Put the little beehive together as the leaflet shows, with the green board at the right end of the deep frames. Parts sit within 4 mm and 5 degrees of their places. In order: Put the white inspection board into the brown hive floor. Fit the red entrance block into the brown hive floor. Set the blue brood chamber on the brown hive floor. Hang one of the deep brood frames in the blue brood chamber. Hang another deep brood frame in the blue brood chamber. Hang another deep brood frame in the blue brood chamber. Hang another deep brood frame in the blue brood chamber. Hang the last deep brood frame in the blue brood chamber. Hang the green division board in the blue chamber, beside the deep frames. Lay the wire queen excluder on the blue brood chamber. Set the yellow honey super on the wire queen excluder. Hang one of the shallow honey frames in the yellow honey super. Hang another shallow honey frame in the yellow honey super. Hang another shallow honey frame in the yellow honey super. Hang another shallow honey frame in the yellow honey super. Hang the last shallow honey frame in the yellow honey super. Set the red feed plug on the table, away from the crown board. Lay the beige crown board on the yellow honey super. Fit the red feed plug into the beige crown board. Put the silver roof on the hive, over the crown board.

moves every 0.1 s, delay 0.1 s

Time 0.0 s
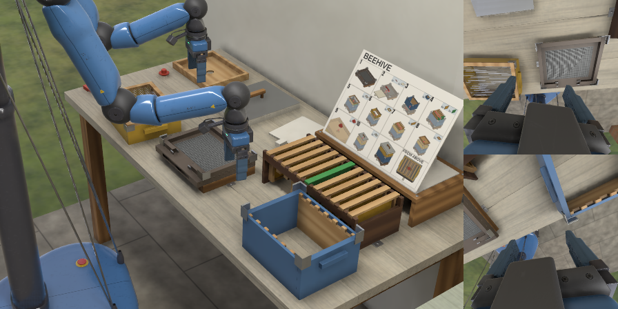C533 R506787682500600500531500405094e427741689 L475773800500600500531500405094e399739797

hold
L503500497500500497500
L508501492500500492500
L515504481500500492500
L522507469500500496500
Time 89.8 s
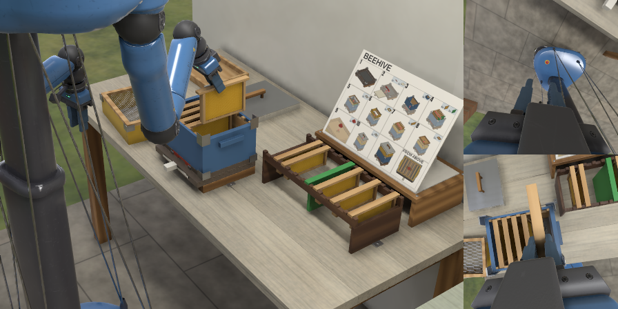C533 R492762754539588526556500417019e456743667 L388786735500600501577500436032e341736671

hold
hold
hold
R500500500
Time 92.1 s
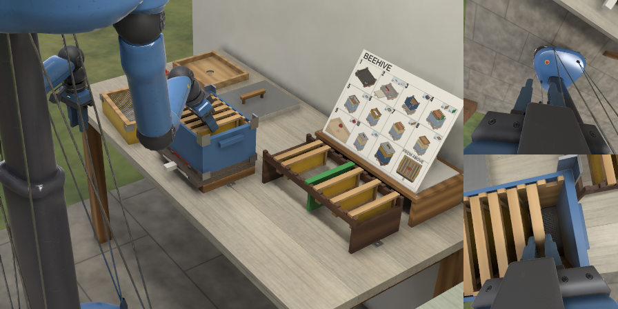C533 R489798757539588527556500417019e454745662 L388786735500600501577500436032e341736671

hold
hold
R500492500
R501478500
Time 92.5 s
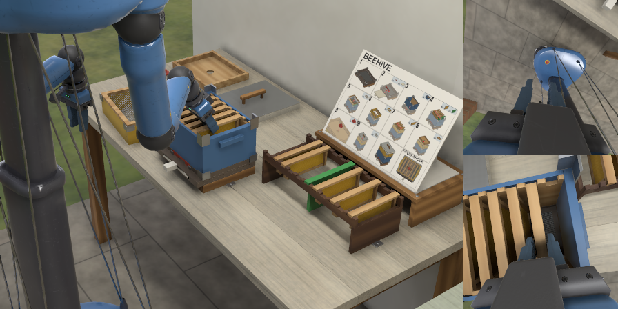C533 R489798756539588526556500417027e454745662 L388786735500600501577500436032e341736671

R510473496
R526479488
R539489481
R545498478
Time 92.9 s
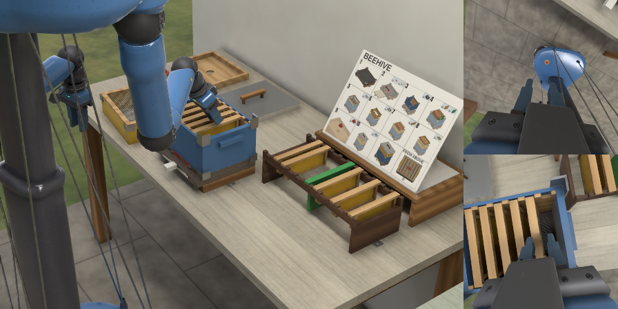C533 R494789754539588527556500417027e455745660 L388786735500600501577500436032e341736671

R547503477
R547505476
R547506477
R546507478500500500500
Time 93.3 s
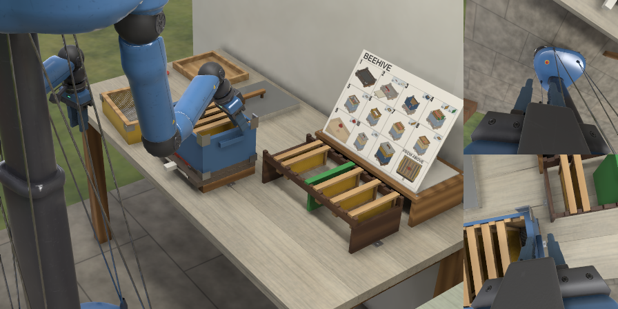C533 R514789743539588526557500418027e458746655 L388786735500600501577500436032e341736671

R546508477
R546508477
R546509477
R546509477
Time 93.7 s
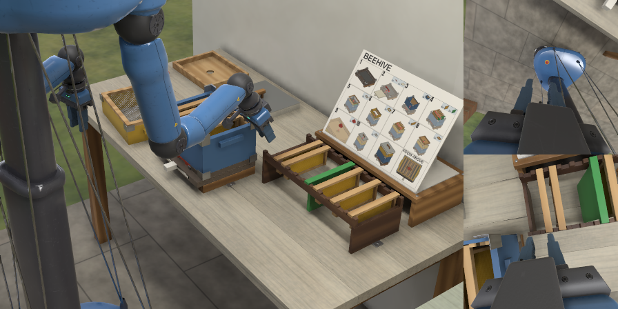C533 R534793733538588527557500418027e463746654 L388786735500600501577500436032e341736671

R546509477
R546509477
R546509477
R546509477
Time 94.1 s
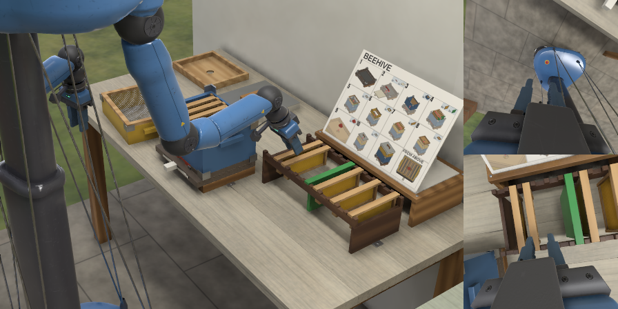C533 R555797722538588527557500418027e471744655 L388786735500600501577500436032e341736671

R542508479
R535506483
R524504488
R510501495
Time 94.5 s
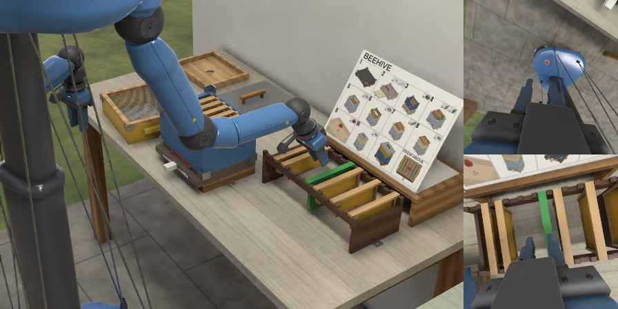C533 R573801713538588527557500418027e482741657 L388786735500600501577500436032e341736671

hold
hold
hold
R501513500500500501500
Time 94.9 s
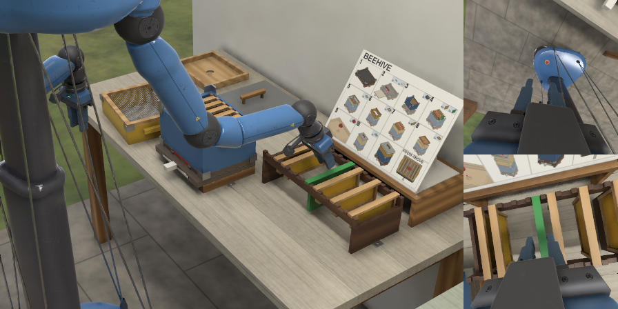C533 R575801712539588526557500418027e483740657 L388786735500600501577500436032e341736671

R502525500
R501528500
R500524500
R499513500
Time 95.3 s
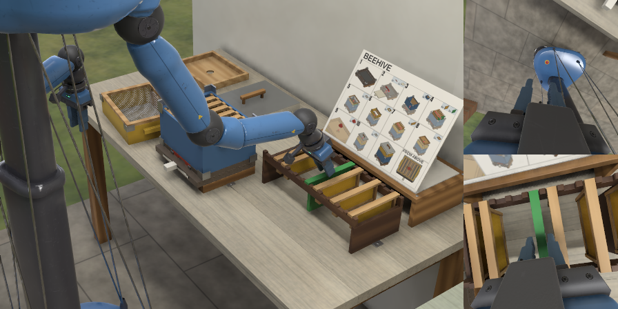C533 R576810712538589526557500418027e486739658 L388786735500600501577500436032e341736671

R499503500
hold
R500500500500500500473
hold
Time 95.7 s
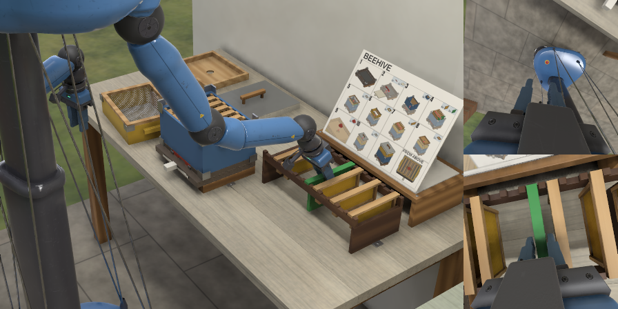C533 R576813712538589526557500418027e487738659 L388786735500600501577500436032e341736671

hold
hold
hold
hold
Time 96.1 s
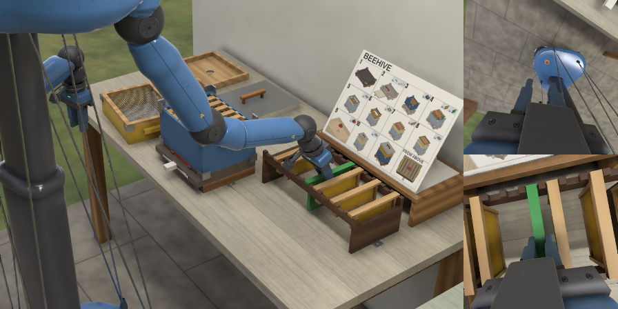C533 R576814712538589526557500418020e487738659 L388786735500600501577500436032e341736671

R499497499
R500485500
R501471500
R501458500
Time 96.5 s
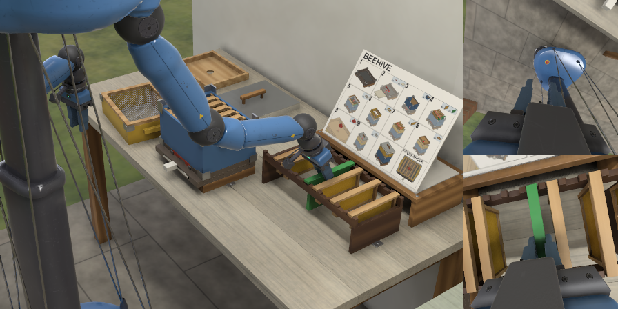C533 R576811712538589526557500418019e486739658 L388786735500600501577500436032e341736671

R500450500
R500447500
R500447501
R501449501
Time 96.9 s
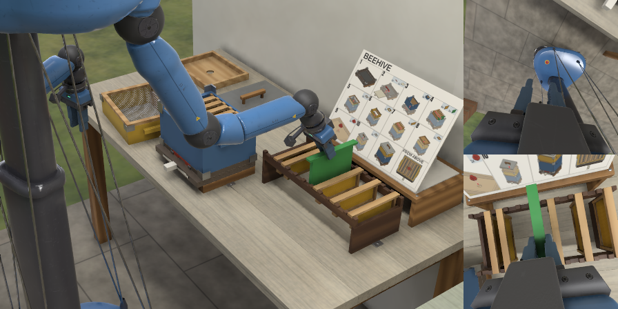C533 R576791712538589526557500418019e484740657 L388786735500600501577500436032e341736671

R501452501
R501454500
R501455500
R501461500
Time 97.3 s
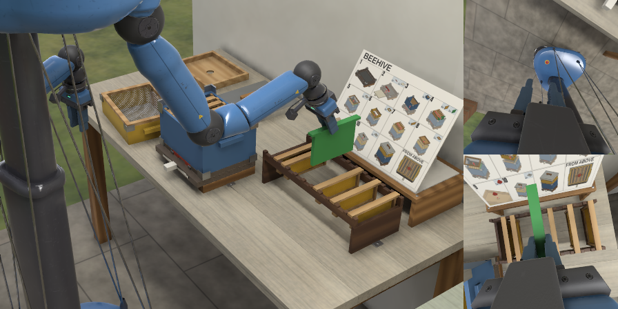C533 R576769712538589526557500418019e486738658 L388786735500600501577500436032e341736671

R500470500
R500483500
hold
hold
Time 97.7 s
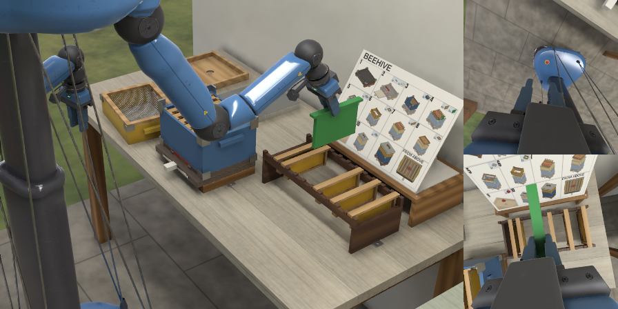C533 R576756712538589526557500418019e490736660 L388786735500600501577500436032e341736671

hold
hold
R500499500 B501503500
B503511500
B507524500
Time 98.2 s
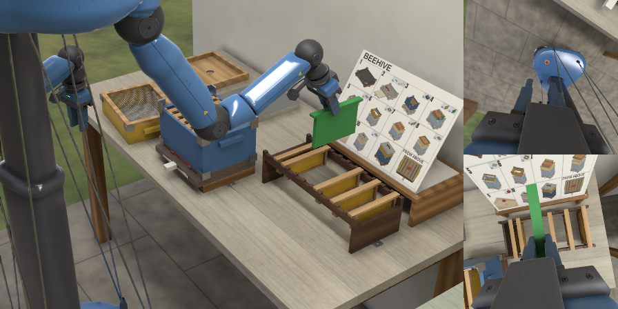C533 R576757712538589527557501418019e489736661 L388786736500600501577500436032e341736671

B510536499
B513546499
B515553499
B516558499
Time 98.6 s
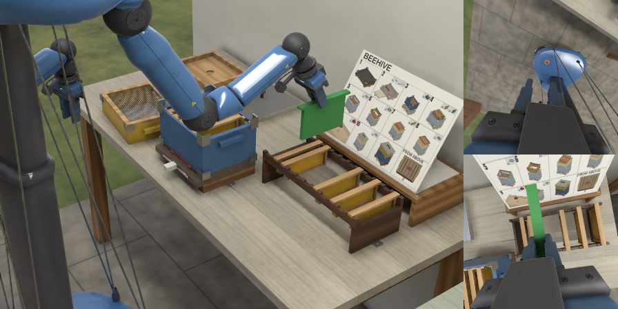C533 R566757726538589527556501417019e481736673 L378786750500600501577501436032e332736683

B517559498
B516558498
B515553499
B513546499
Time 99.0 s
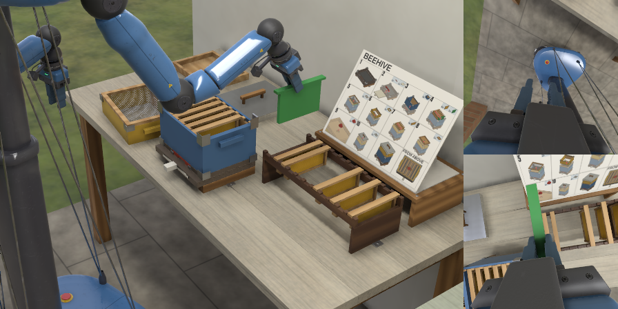C533 R551756748538589526556500417019e466736695 L363786773500600500576500435032e317736706

B511538499
B507527499
B504514500
hold
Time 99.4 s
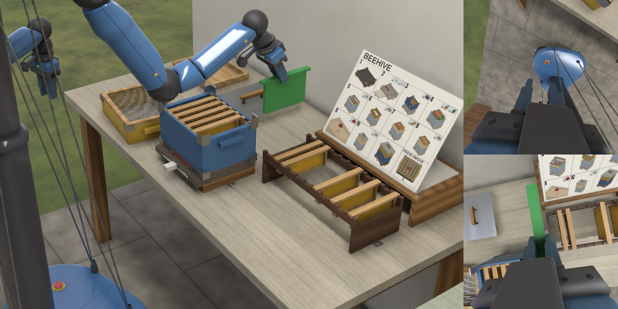C533 R542756762538589525556500417019e456736709 L354787787501600500576500435032e308736721

L503498495
hold
hold
hold
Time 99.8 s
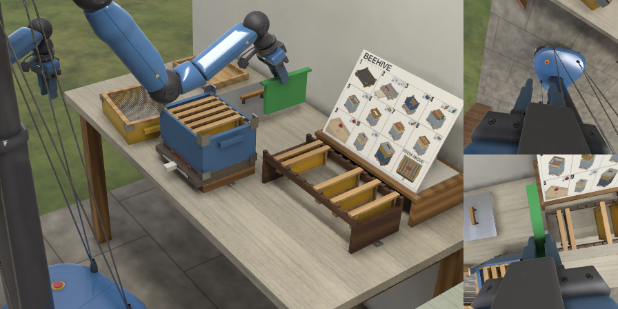C533 R543757760538589526556501417019e456736710 L355786785500600501576501435032e307736722

hold
hold
hold
hold
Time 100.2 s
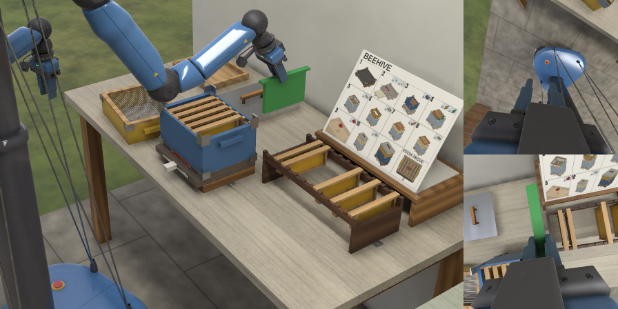C533 R542756761538589526556500417019e456736710 L354786786500600500576500435032e307736722

R486500494
R469500491
R455500488
R448500486
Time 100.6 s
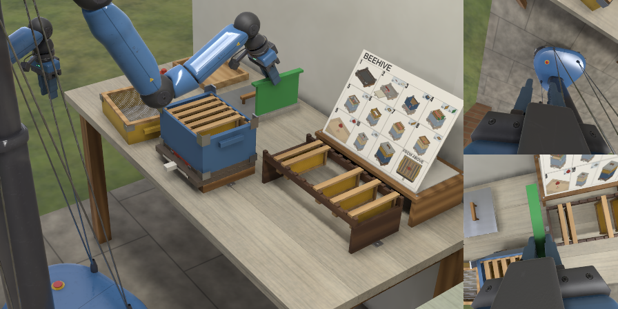C533 R534757758538589526556500417019e451739708 L355786786500600501576500435032e307736722

R446501485
R447502484500499500500
R448505484
R450508485
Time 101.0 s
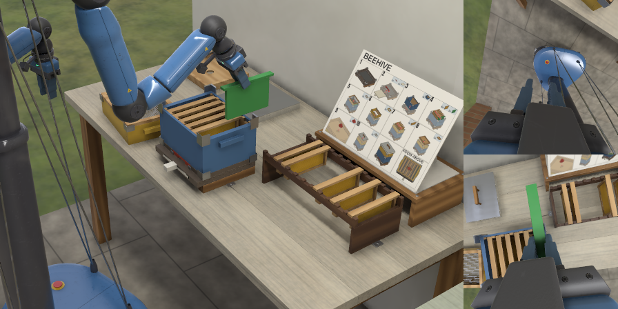C533 R510757752539588526556500417019e433746699 L354786786500600501576500435032e307736722

R460515488
R473521492
R487515497
R496505499
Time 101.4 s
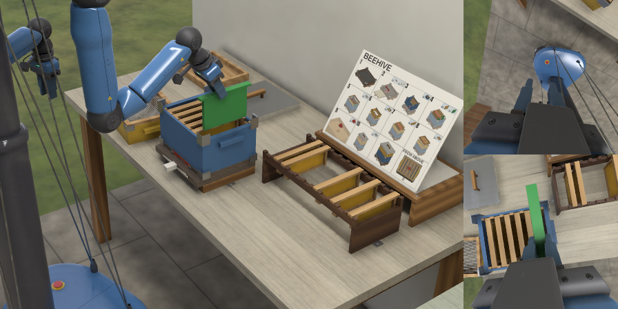C533 R495764748538589526556500417019e417748689 L354786786500600501576500435032e307736722

hold
hold
hold
R500499500
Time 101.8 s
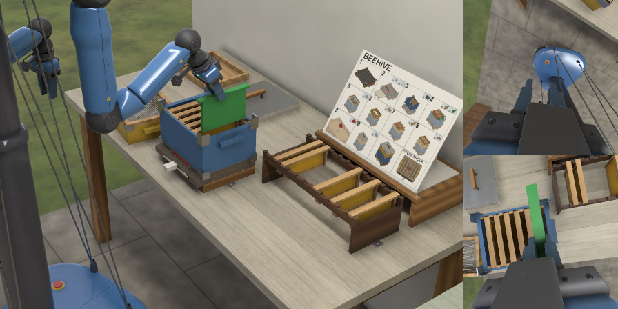C533 R495765748538589526556500417019e415748688 L355786786500600501576500435032e307736722

hold
R500499501
hold
hold
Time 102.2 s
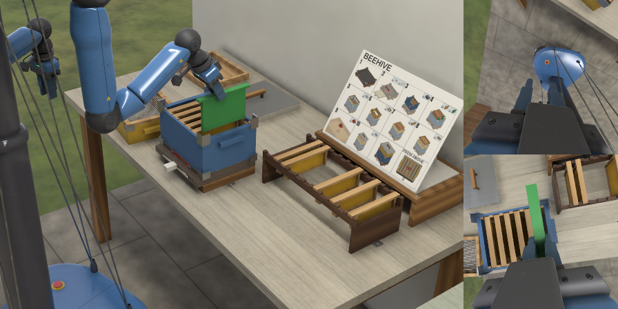C533 R495765748538589526556500417019e416748688 L354786786500600501576500435032e307736722

hold
R499511501
R498525502
R498536501
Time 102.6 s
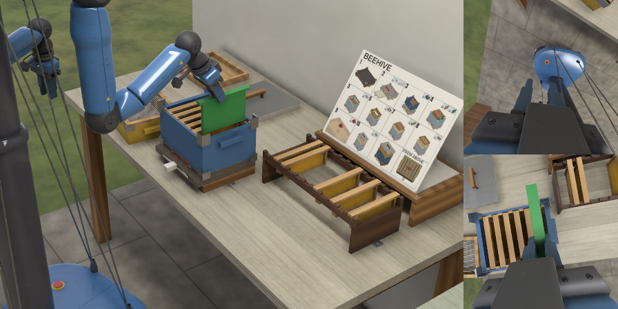C533 R495769748538589526556500417019e415748688 L354786786500600501576500435032e307736722

R499542500
R499544500
R499541499
R499531499
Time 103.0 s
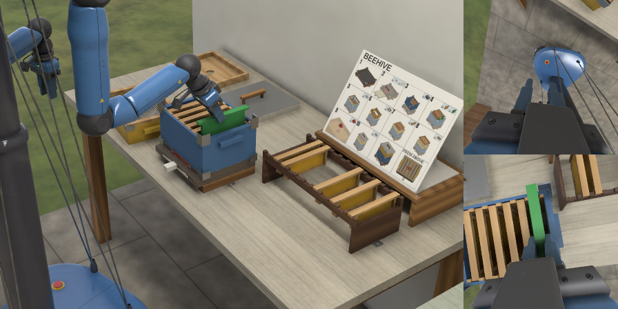C533 R494787749538589526556500417019e411748684 L354786786500600501576500435032e307736722

R499522500
R499516500
R500513500
R499509499
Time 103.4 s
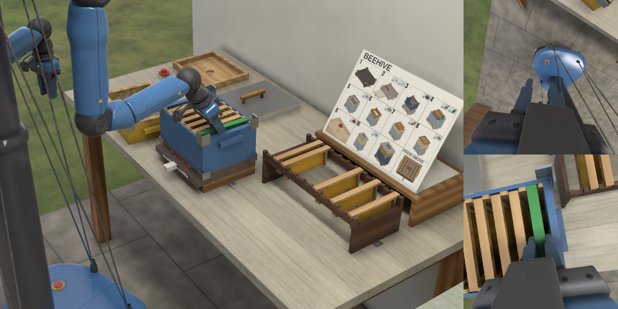C533 R494796749538589526556500417020e410748683 L354786786500600501576500435032e307736722

hold
R499502499
hold
R499502499499500501510
R499501499499500502504
R499499499 L501500502500500500504
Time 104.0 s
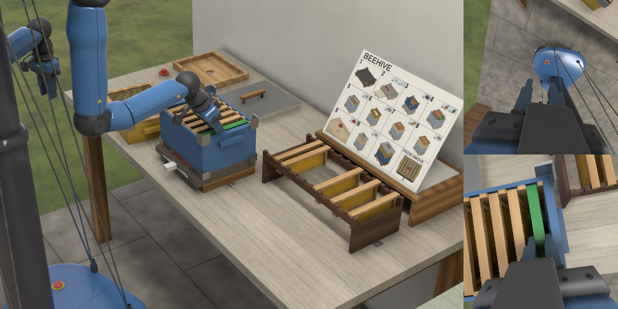C533 R494798749540588527556500417019e409748682 L354786786500600501576500435032e307736722

R499487499 L508503512501502499500
R497473501499500501517 L515507525502503498500
R488471514499500501500 L521510536502504498500
R476480527498501503500 L526512543502505497500
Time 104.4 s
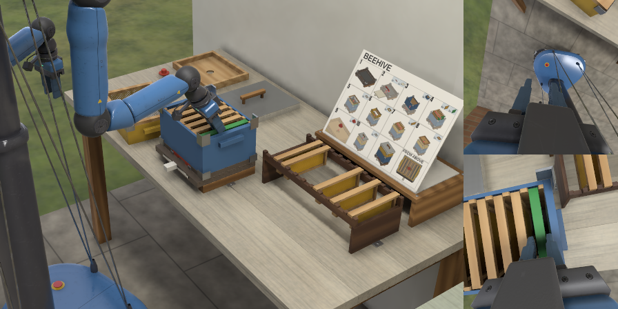C533 R494792749539588527556500417023e409748683 L358788791502600502574500433036e311739726

R469490535497502504500 L528513546502506497500
R466497538497502504500 L528513546503506497500
R465500538498501503500 L527513546503506497500
R464500537498501503500 L527512545503506496500
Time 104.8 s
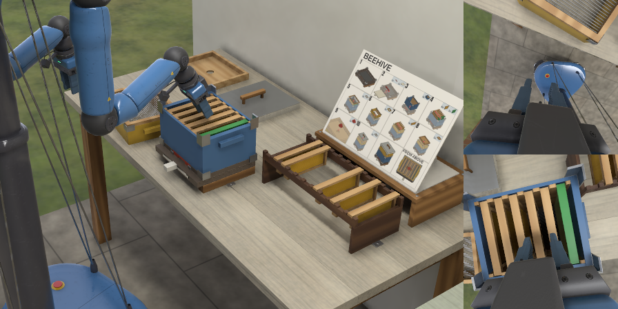C533 R481787763535591523554500416036e414748686 L370794811506600505569499427036e323746741

R464501537498502504500 L527512544503506496500
R464500538498502504500 L527513544503506497500
R464500538498501504500 L527513545503506497500
R464501538498501504500 L528512546503505496500
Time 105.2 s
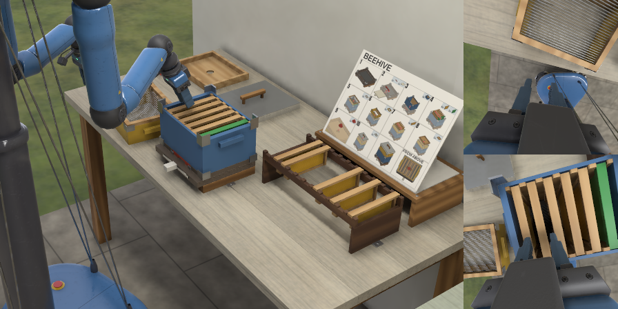C533 R466787779532593519552500415036e419748695 L383799830512599508561499421036e334748758

R465505537498502504500 L528512545503505496500
R466510536499502504500 L528512545504506497500
R468520533499501504500 L527512545504506497500
R471529529499501503500 L527512543503506496500
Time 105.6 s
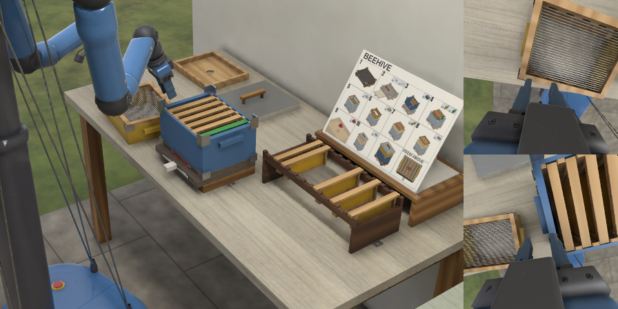C533 R451789796527595515550500413036e420746709 L395805850517598510554499416036e344746775

R474535527499501503500 L524511537503505497500
R476536525499501503500 L518508529502504498500
R480532521 L510504516
R484525516500500502500 L503501505501500499500
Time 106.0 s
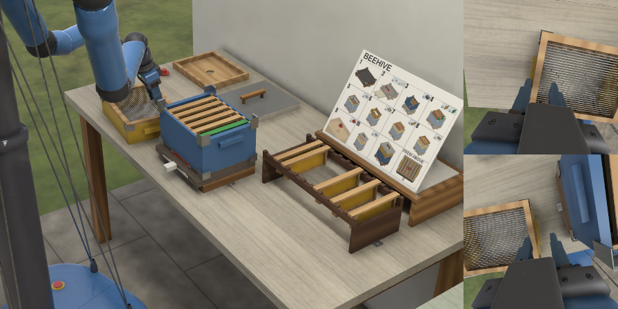C533 R439804809524596512548500412036e419742722 L406810867522597512548500412036e353740791

R491513508
L499499498
R500500499
hold
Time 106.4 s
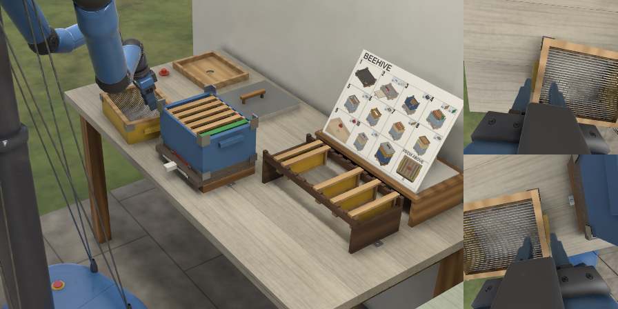C533 R435810814522597512548500412036e418739728 L407810868523597513548500412036e354739792

hold
hold
R500500500
R500500500 L500500501
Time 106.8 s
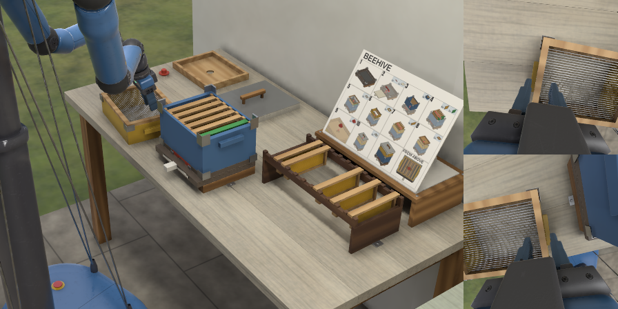C533 R435811813522597512548500412036e418739727 L407810868523597513548500412036e354739792

hold
hold
hold
R502513501 L499513500
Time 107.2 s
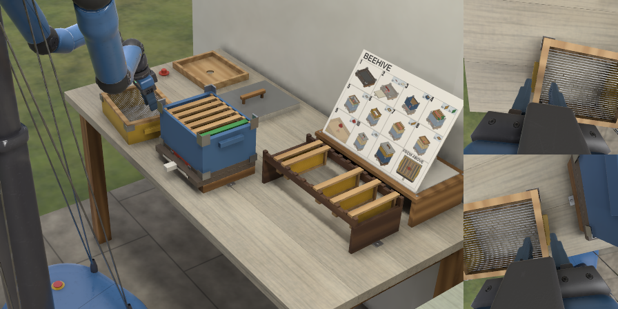C533 R435811813522597512548500412036e418739728 L407810868523596513548500412036e354739793

R504526502 L499526500
R503528501 L500529501
R501523501 L500524501
R500514499 L500514500
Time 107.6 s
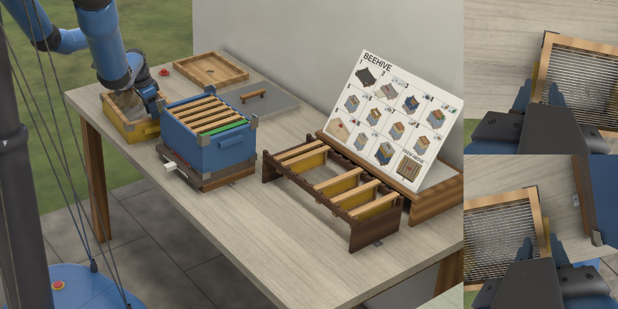C533 R436821814522597512548500412036e419738731 L407821869523597513548500412036e355738795

hold
hold
R500500499500500500464 L500499499500500500464
R500500500
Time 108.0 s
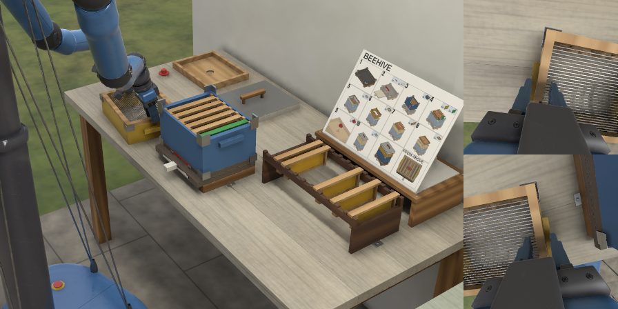C533 R436823814522597512548500412036e419737732 L406823868523596513548500412036e356737796

L500500500
hold
hold
hold
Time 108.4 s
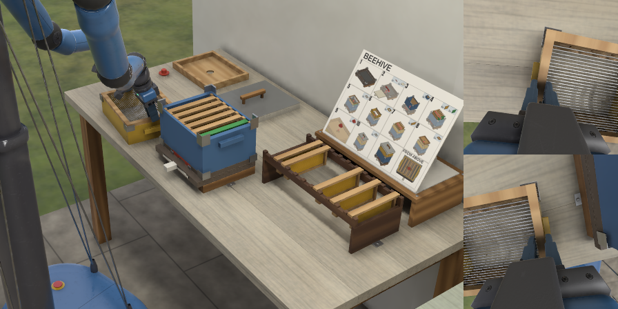C533 R436823814522597512548500412016e419737732 L407823868523597513548500412016e356737796

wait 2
R500498500 L500498500
R500489500 L500489500
R501478499 L501477499
R507465493 L506465492
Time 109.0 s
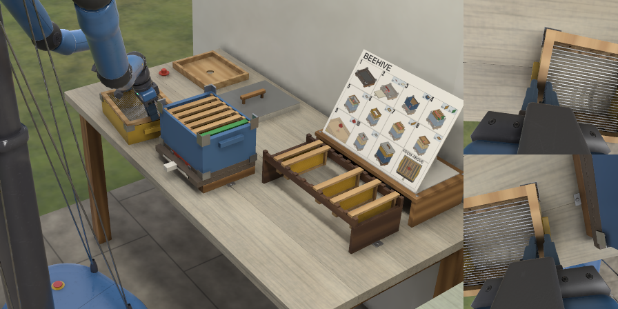C533 R436821814522597512548500412016e419737731 L407821868523597512548500412015e356737796

R514456485 L512457484
R519454480500499500500 L517454479501499500500
R523456477 L521456475
R525458476500499500500 L522458474
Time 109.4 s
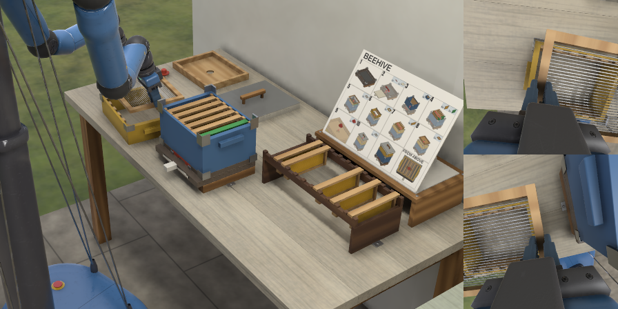C533 R441804809522597513549500413016e420742722 L411804863523597513549500413015e354741788

R525459476 L523460474500500500500
R528465473499499500500 L525466471499499500500
R531473470499499500500 L528473468
R534484465500499500500 L531484464500499499500
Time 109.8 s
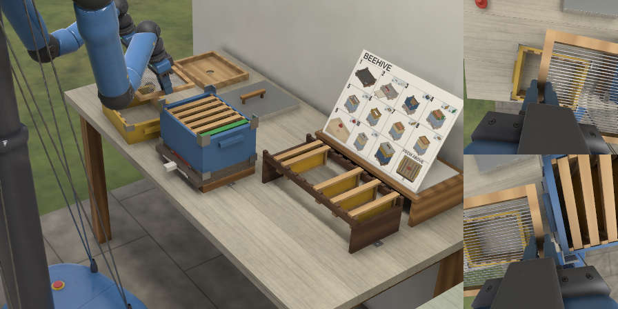C533 R452786797522597513550501414016e422745713 L421786851522597514550501414015e356742783

R537494463500499500500 L534494461
R538499462499499500500 L534498460500499499500
R537499462499499500500 L534499460
R537500462499499500500 L534499461500500499500
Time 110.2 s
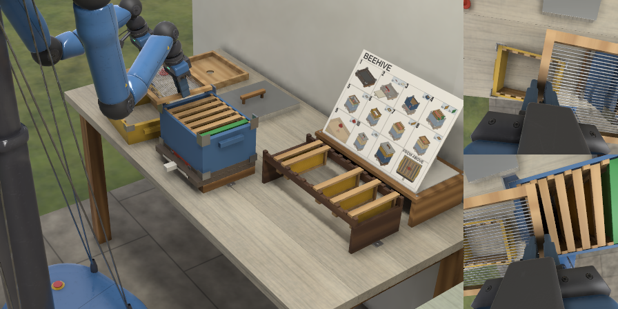C533 R467782781521597514553501415016e423747703 L435782834522597514553501415015e360742778

R537500463 L533500461500499499500
R536500463499499499500 L533499461
R536500462 L534499460500500500500
R537499462500499499500 L534499460500499500500
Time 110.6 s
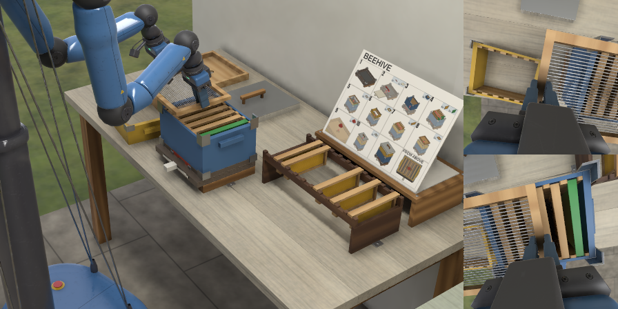C533 R483782764520597514555501416016e423748696 L449782816522596515555501416015e366741773

R537499463 L533499461
R531500468499499500500 L528499466
R525499475 L522499473499500499500
R514499486499500499500 L513499485
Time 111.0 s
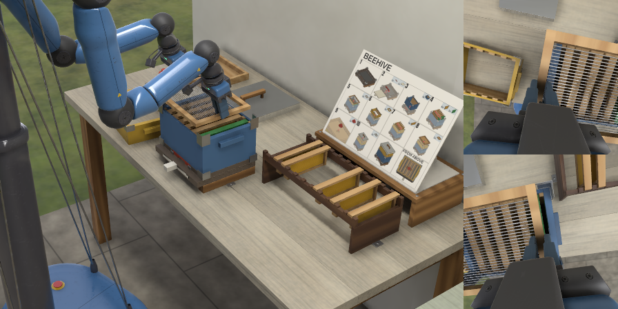C533 R498782748520597515557502418016e424748694 L463782799521597516557501418015e374738769

R504499496
L499499500500501500500
hold
hold
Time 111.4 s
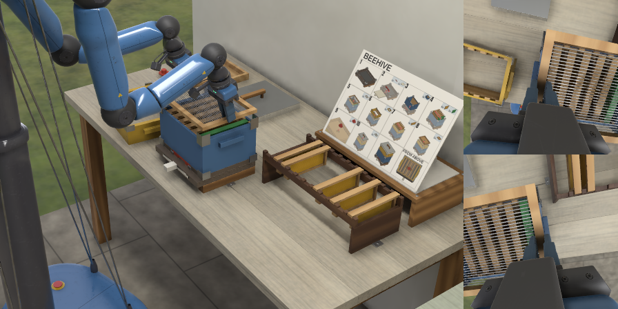C533 R502782744520597515557501418016e425747694 L466782795521596515557500418015e377737768

R500508500 L501508501
R500515500499501499500 L501516501500502500500
R500516500 L500517501
R500514500 L499514500500501500500
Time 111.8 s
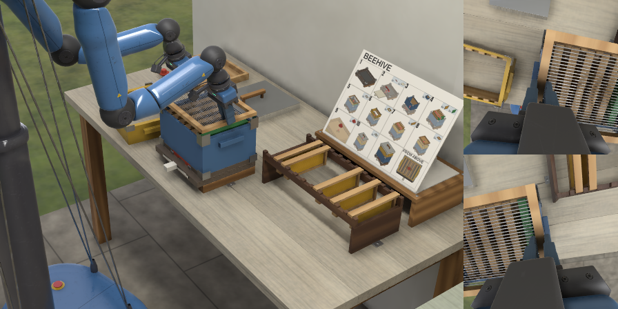C533 R502786744520597514556500417016e425748694 L467786795522596515556500417015e376737768

R499513500 L499513500
R499512499 L499512500
R499507499 L499507500
R500502500
